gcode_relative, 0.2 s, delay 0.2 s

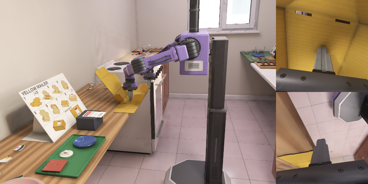R 417 -314 846, 0 48 -88, -100 0 1, 0. L 490 9 855, 1 0 -100, 100 1 1, 0. Base. Camera 29 1652 1439, 23 -93 -30, -97 -22 -5

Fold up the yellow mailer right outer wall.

T1 G91 G1 X1.1 Y8.9 Z15.8
